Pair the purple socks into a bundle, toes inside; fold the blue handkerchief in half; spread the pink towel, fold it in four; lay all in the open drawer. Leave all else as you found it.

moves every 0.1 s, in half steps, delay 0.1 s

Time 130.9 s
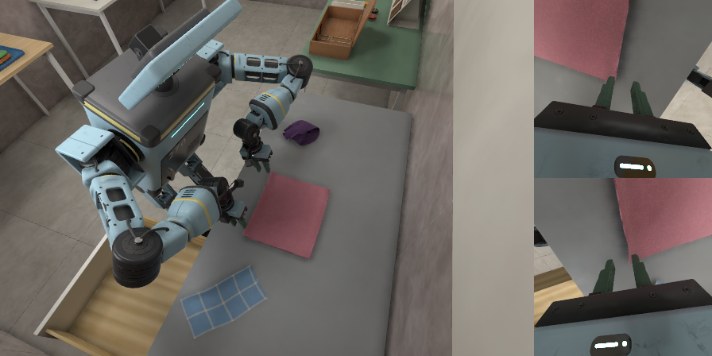C555 R465733359521597492592478466030e425647299 L487732417521598493408522534030e521666482

R515482515508542511500e518490513 L569478455508542511500
R516486514507546510500e519490515 L579488449507546510500
R520488517508546507500 L584492444506548508500
R518494517508546507500 L583492443506548508500
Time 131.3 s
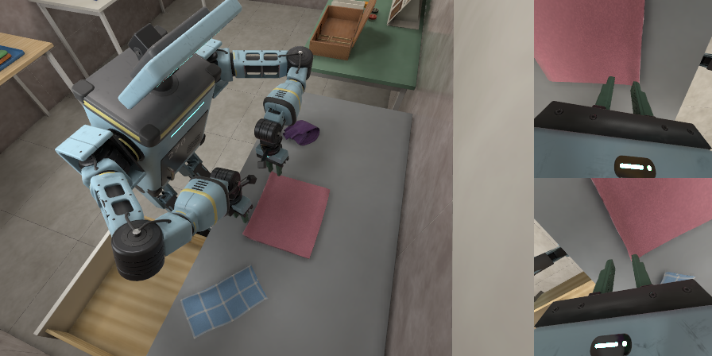C555 R467728362510599495582489444030e428643302 L498726410509599495418510556030e522659482

R518494517506548508500 L579492440506548506500
R519496519506548508506 L572498439506548506507
R522498525506546503500 L557502445505548504500
R524502528504546503514e527502522 L544504450503548501509e494500446
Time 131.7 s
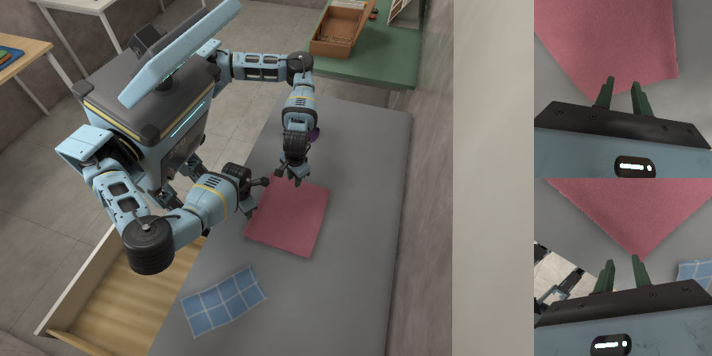C555 R472726366502600499554498416031e433645305 L517725395501600499446502584036e521659472

R525506530503546501500e533500528 L532508454502548499500e492500450
R524510533502548499510 L526510455500548500509e490506451
R525512534502548499500 L522508452499548498500
R525514534500546500509 L520514451499548498509
